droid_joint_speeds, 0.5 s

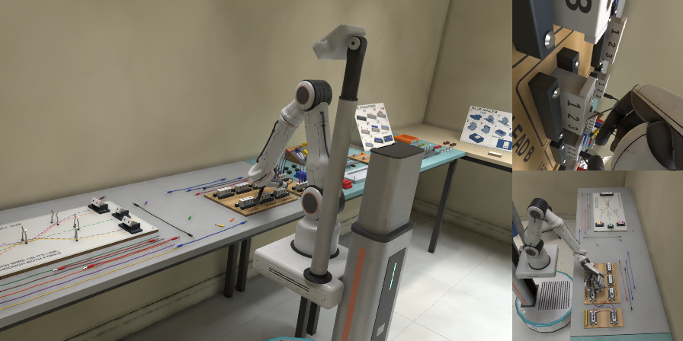R joints 11 13 141 -137 69 60, 473 -317 71, -19 -91 -36, 98 -20 0, 6, tips 24 47 155, 25 87 157, 9 62 105, -14 57 94, -31 56 84. Torso joints 414. Base. Camera -760 1368 785, 60 -74 -31, -74 -66 12

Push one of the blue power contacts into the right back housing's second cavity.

[-0.26, -0.19, -0.22, 0.73, -0.39, -0.24, 0.96, 0.000, 0.000, 0.000, 0.000, 0.000, 0.000, 0.000, 0.000, 0.000, 0.000, 0.000, 0.000, 0.001, -0.002, 0.001, 0.000, 0.000, 0.000, 0.000]
